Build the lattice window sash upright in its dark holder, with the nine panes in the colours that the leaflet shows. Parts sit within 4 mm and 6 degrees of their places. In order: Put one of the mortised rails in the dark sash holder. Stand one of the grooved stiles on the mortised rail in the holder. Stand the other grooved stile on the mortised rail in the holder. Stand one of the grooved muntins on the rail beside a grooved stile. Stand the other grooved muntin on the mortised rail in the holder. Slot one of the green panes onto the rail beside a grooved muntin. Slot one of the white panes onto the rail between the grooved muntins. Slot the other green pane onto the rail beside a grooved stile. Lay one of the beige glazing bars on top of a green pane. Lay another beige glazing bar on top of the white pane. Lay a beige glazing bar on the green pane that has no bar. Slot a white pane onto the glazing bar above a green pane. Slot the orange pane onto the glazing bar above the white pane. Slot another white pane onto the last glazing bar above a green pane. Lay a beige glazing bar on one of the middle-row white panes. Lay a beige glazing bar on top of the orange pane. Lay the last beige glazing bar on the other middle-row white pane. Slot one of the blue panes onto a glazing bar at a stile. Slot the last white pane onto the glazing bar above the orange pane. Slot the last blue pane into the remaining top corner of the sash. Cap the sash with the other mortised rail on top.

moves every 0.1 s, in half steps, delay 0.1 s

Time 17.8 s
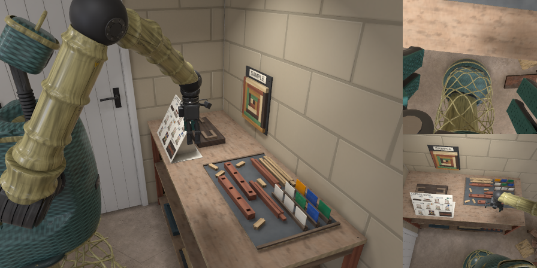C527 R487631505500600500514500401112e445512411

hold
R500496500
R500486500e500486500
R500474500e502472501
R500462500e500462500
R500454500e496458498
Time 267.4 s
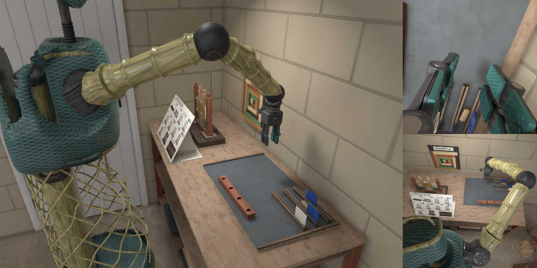C527 R580661545500600500595500533040e506538475

R549538414e507544462
R549538414e505540468
R549540414e505544471
R548538416e505546474
R549538414e507550478
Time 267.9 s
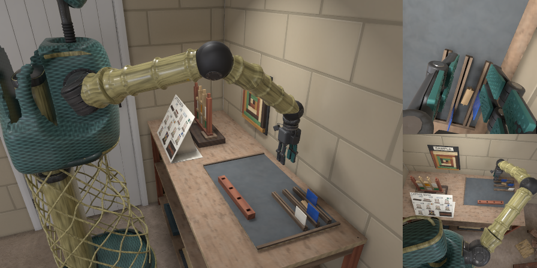C527 R594672521499600500595500533040e508551466

R547540413e508552481
R548540416e506554482
R547540417
R540544429
R532546446
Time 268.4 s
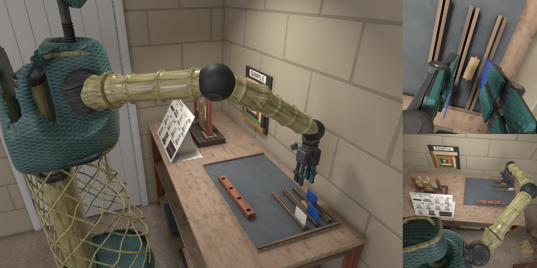C527 R608684497499600500595501533040e510567462

R521540466
R511530483
R504516495
hold
hold
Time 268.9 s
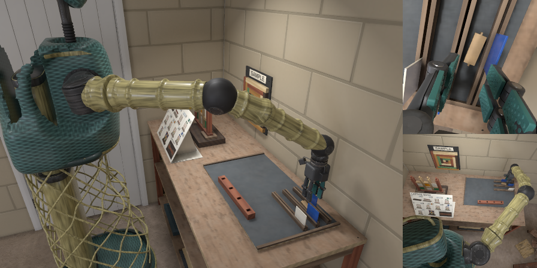C527 R612693490500600500595500533040e511574464

hold
hold
R499498502
R498498503
R498496503
hold
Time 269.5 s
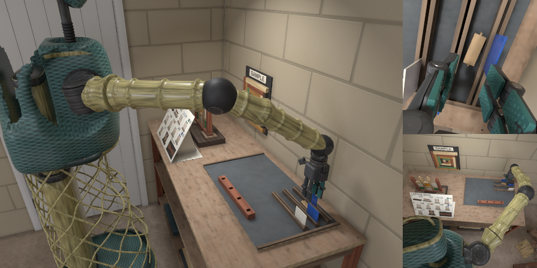C527 R612692490500600500595500533040e511573464

hold
hold
R502502494500500500460
R504504485
R507506475
R510508467
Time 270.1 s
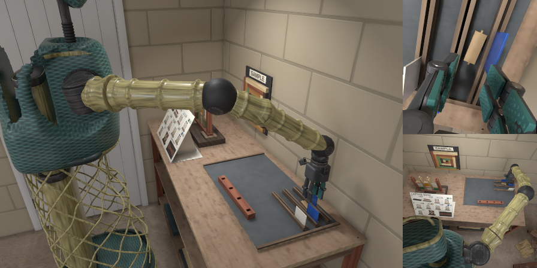C527 R613693488500600500595500533040e511575463

R510512467
R509520472
R505534484
R501548496
R500552500
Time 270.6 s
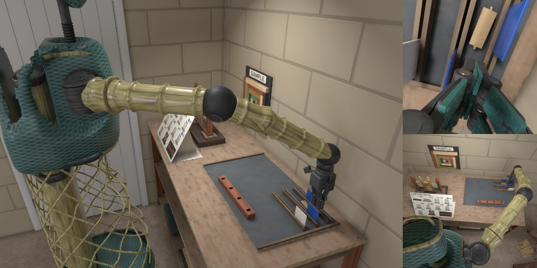C527 R615700481500600500595500533000e512584465

R499552502e501544508
R495540509
R493524515
R491508528
R485500539
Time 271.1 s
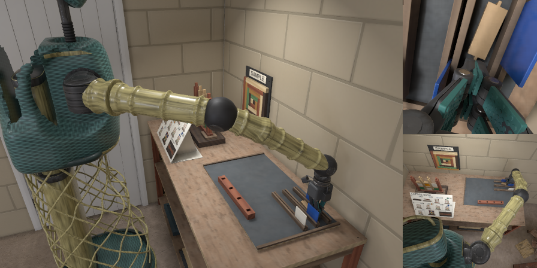C527 R614711483500600500595500533000e513590467

R483496548
R481498554
R480498558
R480498555
R483496555
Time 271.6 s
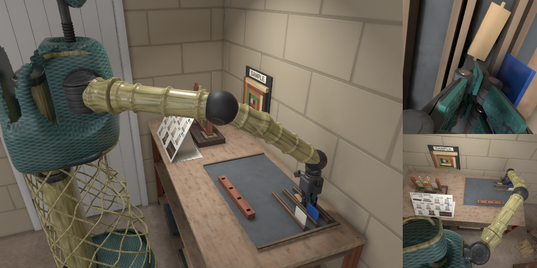C527 R609711497500600500595500533000e514584471

R480498555
R479498557
R481498557e505490519
R481498557e502490517
R481496554
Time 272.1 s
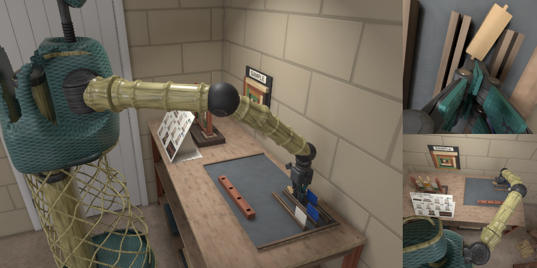C527 R604711512500600500595500533000e515580476

R486480545
R488466531
R492446517
R495436506500500500540
R495446514
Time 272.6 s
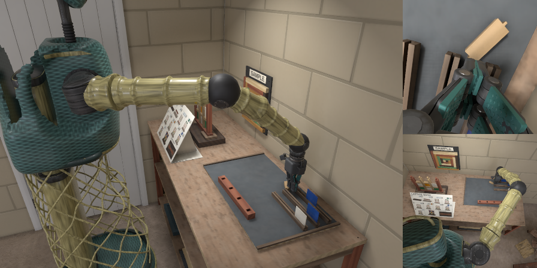C527 R601702521501600500595499533000e514570477

R490468530
R486494547e502494517
R484512553
R483516548
R489510534
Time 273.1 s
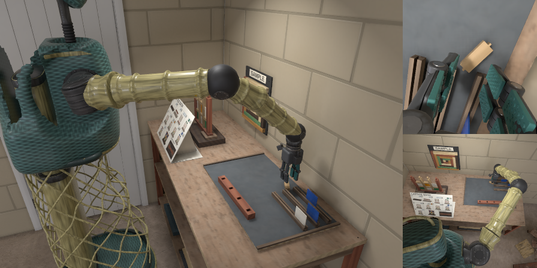C527 R598698531500600500595500533040e515568482

R494504518
hold
hold
hold
hold
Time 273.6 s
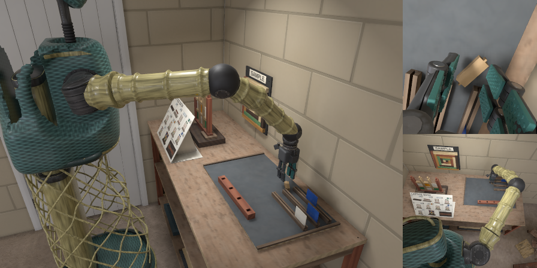C527 R597699534500600500595500533040e515568484

R500502503500508500491
R500506503500518500500
R503510502500526500500
R506512502500532500500
R506512502500536500500
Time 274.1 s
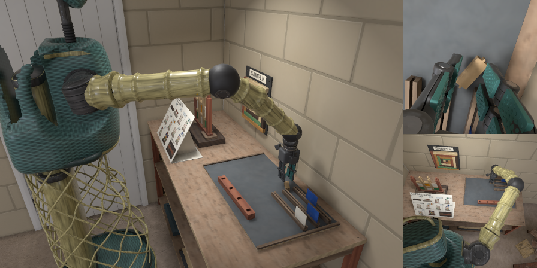C527 R597701535500600500598500518031e516569487

R506512505500538500500
R506514505500534500500
R503518502500530500500
R502526501500518500500
R499530502500508500500
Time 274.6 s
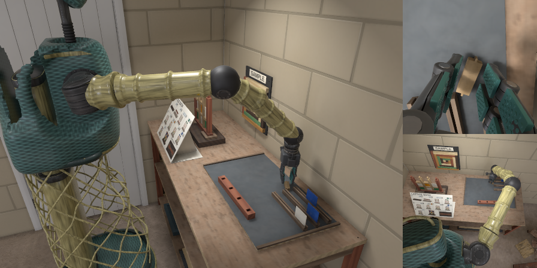C527 R599706535500600500599500486031e517572492

R494526501e503520502
R492518501e501512496
R490508497
R491500493
R492500491
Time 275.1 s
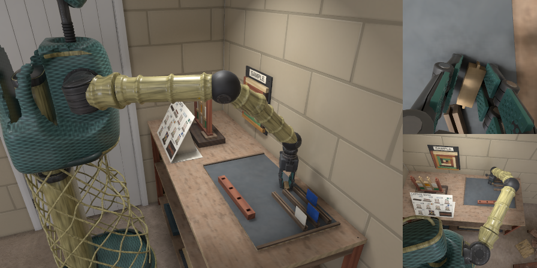C527 R597711535500600500599500484031e517575491

R496500492
hold
hold
R500498500500500500469
hold
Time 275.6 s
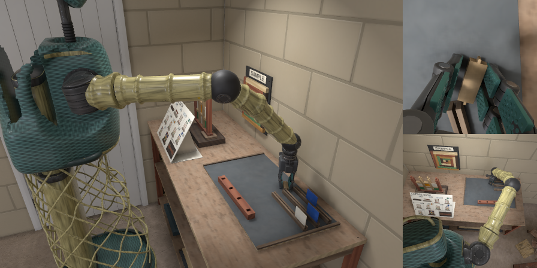C527 R597711533500600500599500484030e517574490

hold
hold
hold
hold
R499482502
R498460503
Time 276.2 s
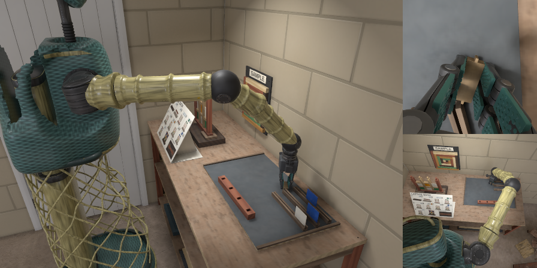C527 R597710533500600500599500484021e517573490

R493438509
R485428519
R476428534499498502500
R466436550e489440511
R457442565499498502500e489444517
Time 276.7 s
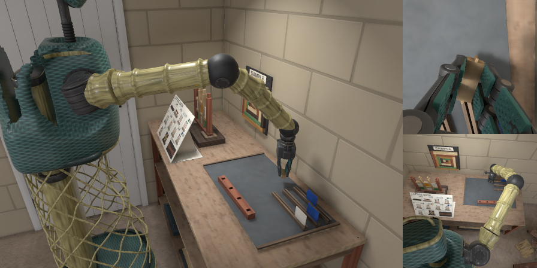C527 R592692540500600500599500485021e514557490

R450446575e490448525
R447446578500496500500
R447448578
R449448579
R447450578499496502500
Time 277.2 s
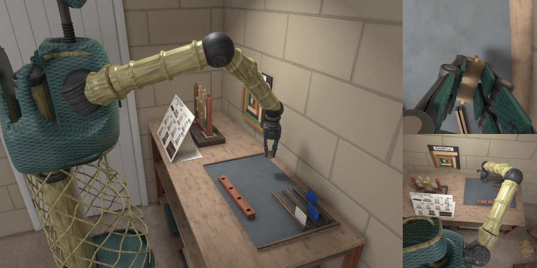C527 R578678561501600500599499487021e511541499

R448450576499494502500e484456533
R448450576
R447448578502496501500
R447450578502494501500
R447450578500492500500
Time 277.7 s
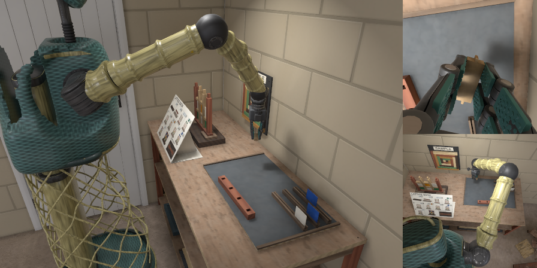C527 R563664582500600500600500492021e506529510

R447450578500494500500e481466538
R446450580499494502500
R448452576500492503500
R447452578502492501500
R448452576500492500500
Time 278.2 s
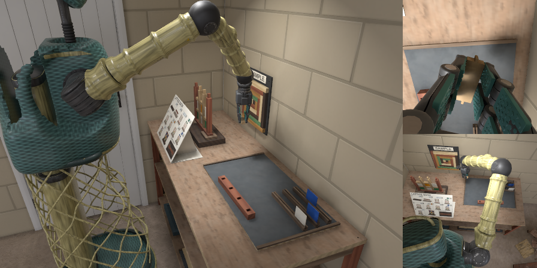C527 R548650604500600500600500499021e499519522

R447450578500494500500e479476540
R447452578500494500500
R448450576500492500500
R448452576502492501500
R447456578502492501500
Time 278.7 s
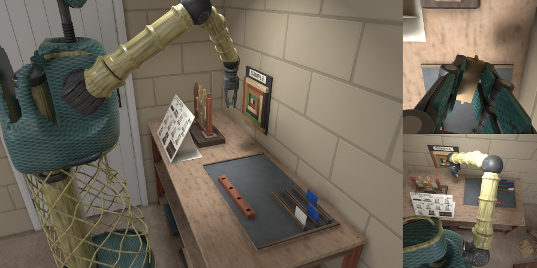C527 R534636625500600500600500506021e492512534

R446458580500490500500e479488547
R445462581500488500500e479494547
R445468581500488500500e479498550
R443472583500486500500e478500554
R443476583502484501500
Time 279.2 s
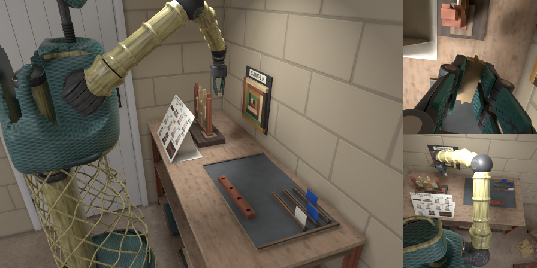C527 R518626648501600499598499517021e486510548

R445482581502484501500
R446488580500484500500
R454502566500486500500
R465514551500488500500
R481518531502492501500
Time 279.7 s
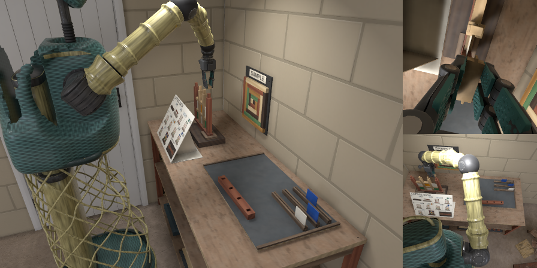C527 R505625668500600499595500531021e480513563

R492518514
R496512502
hold
hold
hold
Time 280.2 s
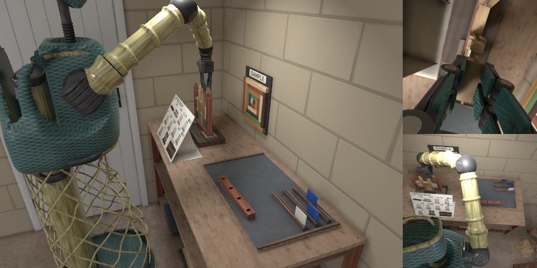C527 R504628669500600500595500532021e480515565

hold
R501502498
hold
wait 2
R498506499
R500512497e508510499
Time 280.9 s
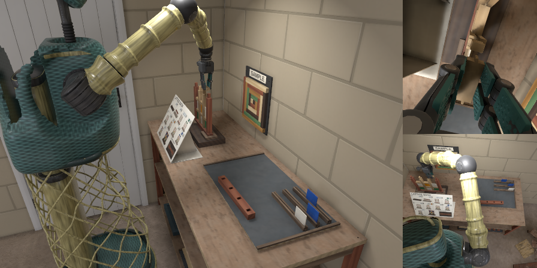C527 R504628669500600500595500532021e480515565

R500522497
R501528498
R500532500
R499532502
R499534502
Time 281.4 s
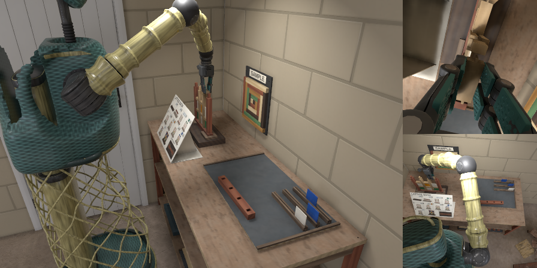C527 R504635669500600500595500532021e482519566

R500538500
R501548498
R500558500
R500562500e511534516
R500560500e512534514
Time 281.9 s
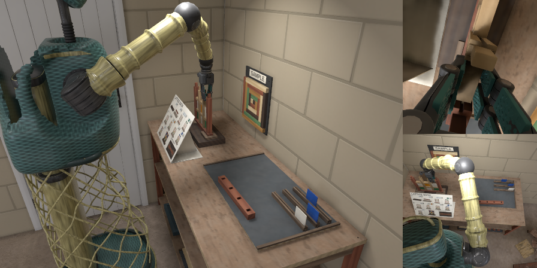C527 R504649669500600500595501532021e484526570

R498548499e507528513
R498534499e503518510
R498516499e502510507
R500502500
hold
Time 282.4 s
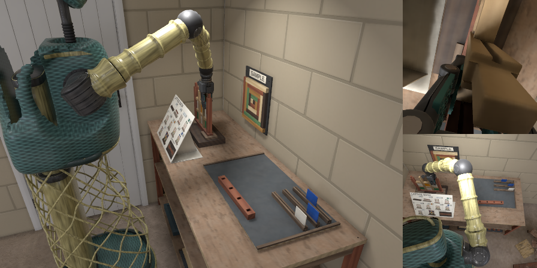C527 R504658669500600500595500532021e486531572

hold
R500500500500500500515
hold
hold
hold
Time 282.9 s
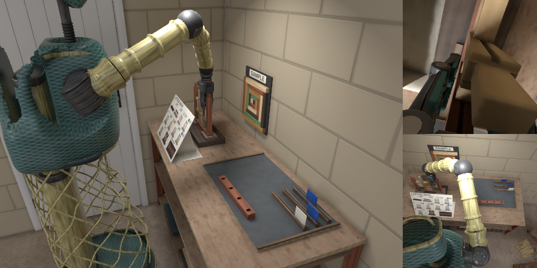C527 R504659669500600500595500532036e486531572

hold
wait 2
R498476499
R498450499
R500418500
R498402499e488452473
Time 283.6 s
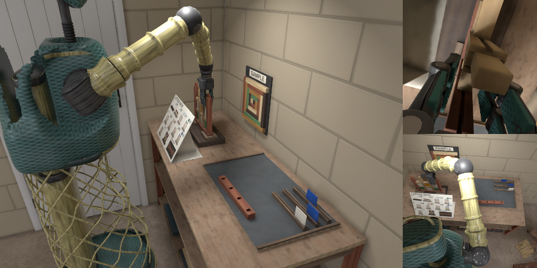C527 R504648669500600500595500532036e484525570

R505400494e491452465
R512410481e495456461
R525432461e502462451
R537452443e511470443
R549472427e520478432
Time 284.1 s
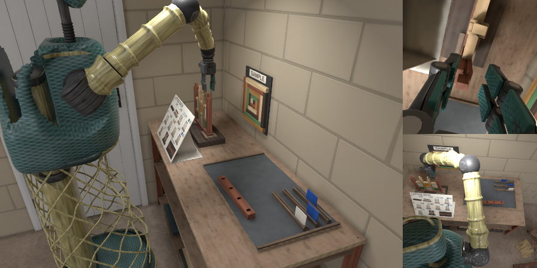C527 R509627660500600500595500532036e484513557

R556486415e524486427
R560494410e525490426
R560498410e524494427
R557504410e522498429
R556510412e521502430
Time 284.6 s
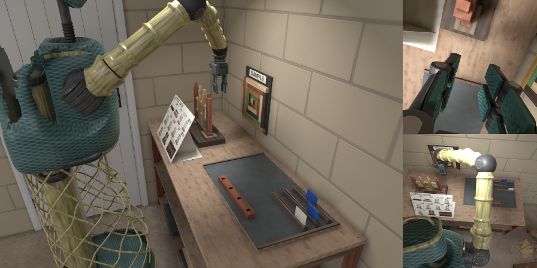C527 R525625636500600500595500532036e490510536

R557514413e522506433
R559520414e522510436
R556526415e521514438
R556530415e519516439
R556530415e518518441
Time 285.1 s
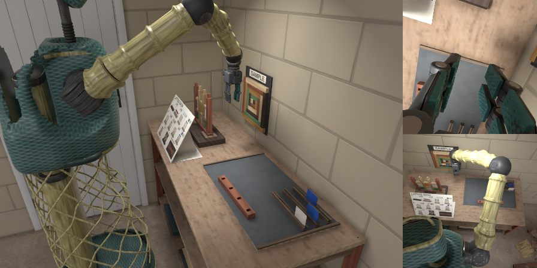C527 R541631612499600500595500532036e497514518

R557532413e518520441
R556532415e517524442
R556532415e514524443
R556532415e513526444
R557532413e513526444
